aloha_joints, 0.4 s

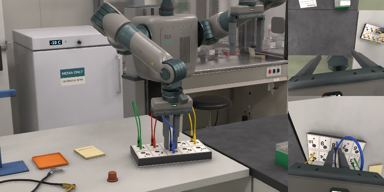R joints -64 139 34 76 127 -67 35, 651 -439 52, -13 6 -99, -37 -93 0, 18. L joints 116 7 -91 76 -65 98 -110, 601 -41 328, 0 0 -100, 0 -100 0, 128. Torso joints 624. Camera 1875 -1363 575, -81 54 -22, 56 83 -2
[2.028, 0.129, -1.592, 1.327, -1.140, 1.713, -1.917, 1.00, -1.118, 2.421, 0.588, 1.322, 2.225, -1.170, 0.616, 0.14, 0.624]

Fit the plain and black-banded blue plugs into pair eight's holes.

[2.028, 0.129, -1.592, 1.327, -1.140, 1.713, -1.917, 1.00, -1.089, 2.423, 0.590, 1.324, 2.230, -1.190, 0.628, 0.14, 0.624]
